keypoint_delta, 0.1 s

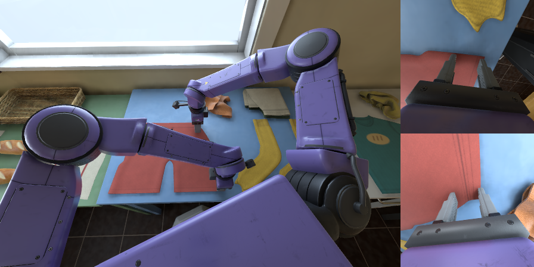R -13 585 419, 0 100 0, -5 0 100, 46. L 76 585 155, 0 100 0, 5 0 -100, 47. Base. Head -24 57. Camera 1434, 0 84 54, 100 0 0

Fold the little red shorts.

R501508499 L499508501500500500500500500 B500500500
